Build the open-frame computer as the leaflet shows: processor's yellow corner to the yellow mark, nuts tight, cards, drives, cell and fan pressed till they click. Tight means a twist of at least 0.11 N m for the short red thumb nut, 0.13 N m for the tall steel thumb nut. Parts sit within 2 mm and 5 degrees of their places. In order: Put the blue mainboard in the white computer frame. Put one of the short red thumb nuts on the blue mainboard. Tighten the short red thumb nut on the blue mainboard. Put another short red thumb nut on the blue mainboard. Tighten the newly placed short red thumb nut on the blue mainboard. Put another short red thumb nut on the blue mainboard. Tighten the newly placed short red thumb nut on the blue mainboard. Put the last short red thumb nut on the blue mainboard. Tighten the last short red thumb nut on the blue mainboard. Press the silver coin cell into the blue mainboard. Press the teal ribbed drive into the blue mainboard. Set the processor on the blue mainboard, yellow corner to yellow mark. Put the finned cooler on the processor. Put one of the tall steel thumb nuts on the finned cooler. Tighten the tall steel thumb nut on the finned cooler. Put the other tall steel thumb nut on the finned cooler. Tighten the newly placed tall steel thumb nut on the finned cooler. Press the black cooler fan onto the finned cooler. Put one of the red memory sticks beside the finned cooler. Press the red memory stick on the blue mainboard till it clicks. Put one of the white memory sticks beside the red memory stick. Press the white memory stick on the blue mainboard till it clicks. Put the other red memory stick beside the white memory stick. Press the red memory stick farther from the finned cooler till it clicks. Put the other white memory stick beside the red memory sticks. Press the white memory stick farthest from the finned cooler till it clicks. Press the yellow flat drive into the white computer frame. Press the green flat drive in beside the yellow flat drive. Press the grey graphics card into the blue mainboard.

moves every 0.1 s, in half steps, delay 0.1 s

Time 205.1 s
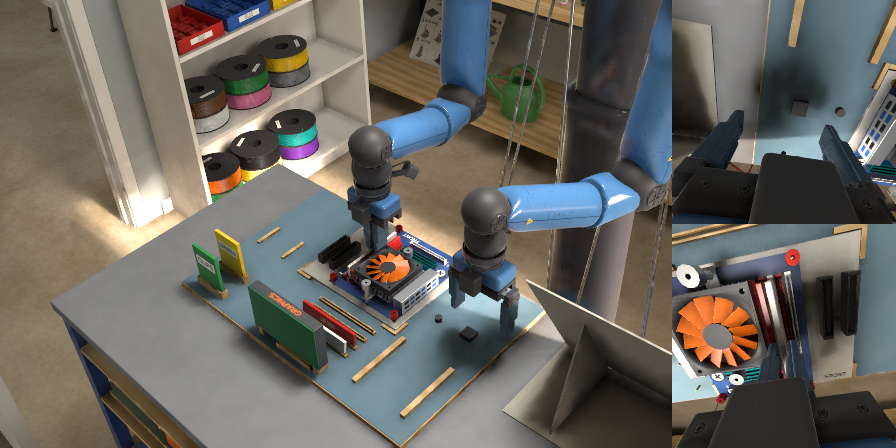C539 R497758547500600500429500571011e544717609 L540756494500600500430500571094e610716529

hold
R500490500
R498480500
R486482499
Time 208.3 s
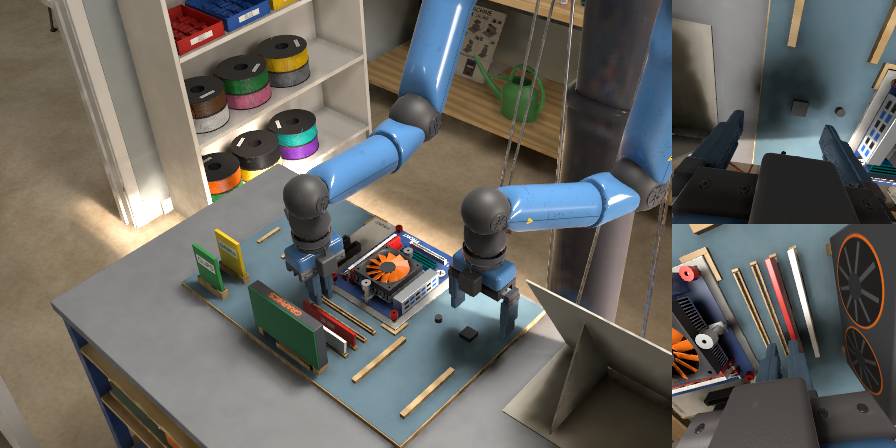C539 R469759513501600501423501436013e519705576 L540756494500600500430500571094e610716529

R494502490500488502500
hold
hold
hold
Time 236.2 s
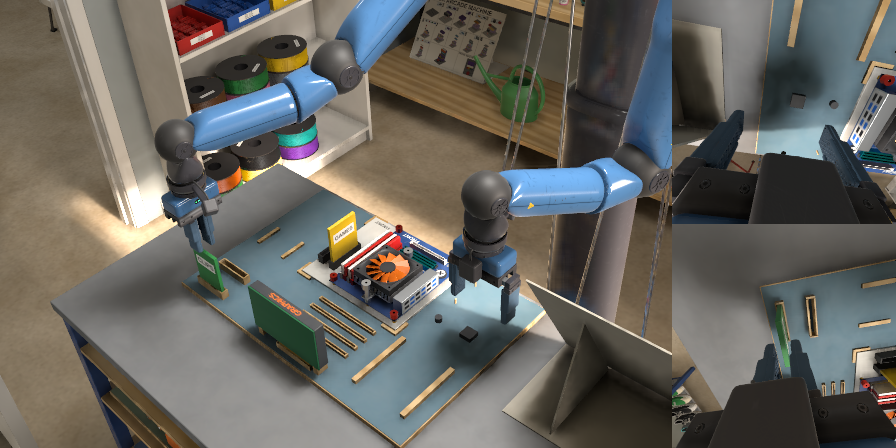C539 R415743538500600500571500571018e484675577 L540749494500600500430500571094e610708529

R500516500
R500532500
R500536500500498500500
R500532500
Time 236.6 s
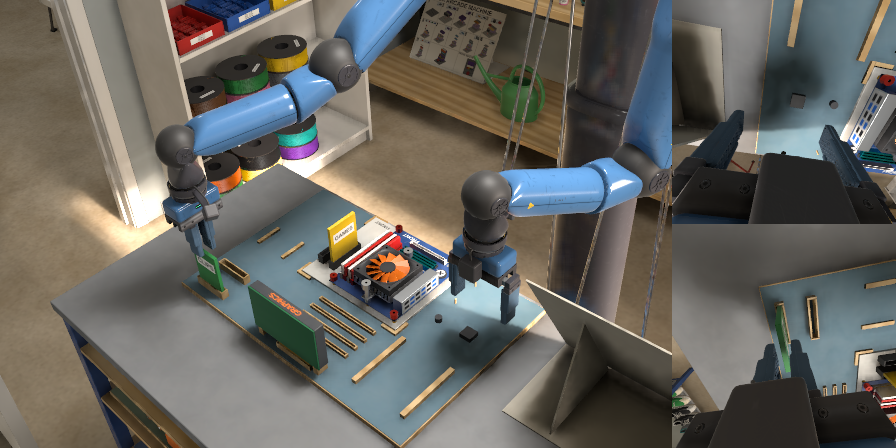C539 R415746538500600500571500571018e484674576 L540749494500600500430500571094e610708529

R502520500
R500506500
hold
R500498500498500502482
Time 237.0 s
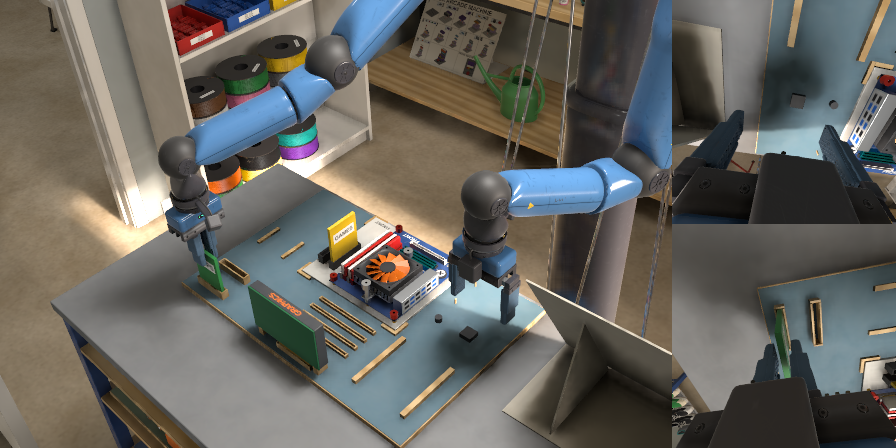C539 R415751538500600500570500571018e482672575 L540749494500600500430500571094e610708529

hold
R502500500500500500500
hold
hold
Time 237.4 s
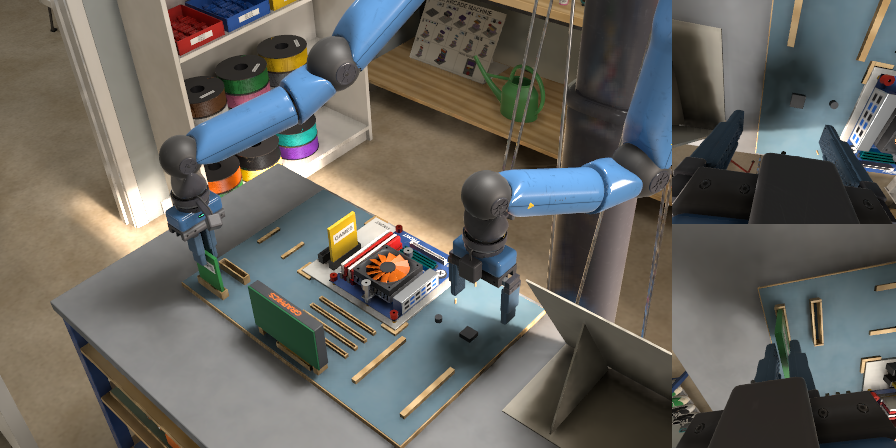C539 R415751538500600500570501571008e483673576 L540749494500600500430500571094e610708529

hold
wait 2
R500498500 L500498500
R500492500e498490500 L500492500e500492500
R500488500e498486500 L500488500e500488500
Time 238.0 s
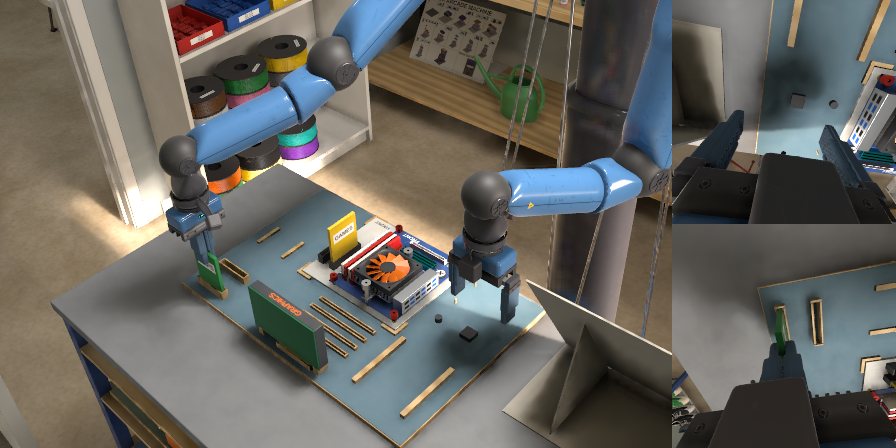C539 R415751538500600500570500571006e483673576 L540749494500600500430500571094e610708529

hold
hold
hold
hold
R500480500
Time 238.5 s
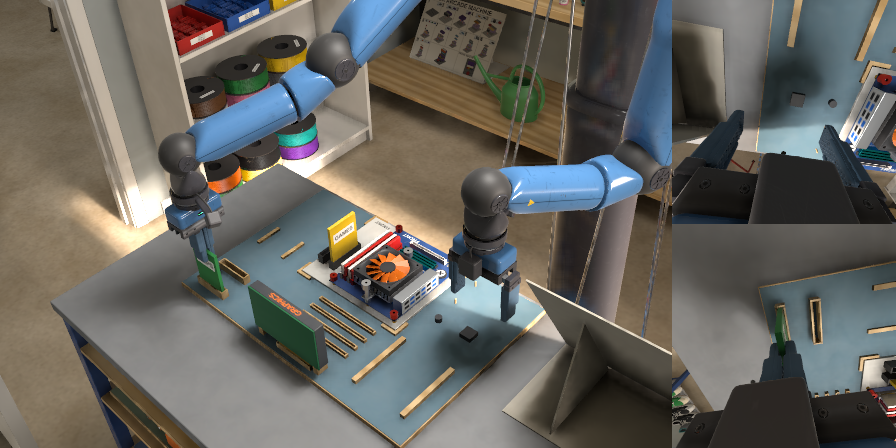C539 R415750538500600500570500571006e483671576 L540747494500600500430500571094e610707528

R502462502
R510452508500492500500
R522452519500482500500
R540468540500464500500
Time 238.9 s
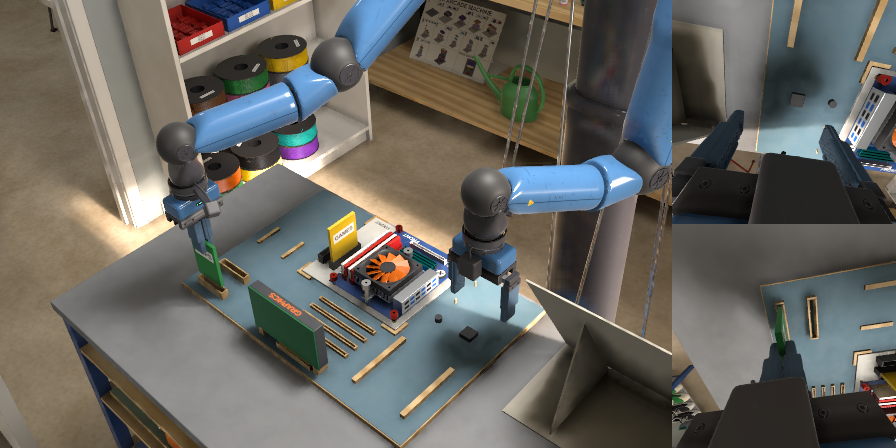C539 R416743538500600500568501573006e485675577 L540747494500600500430500571094e610707528

R561486557500448498500
R578496565502436498500
R585498562502430500500
R591498553500428500500
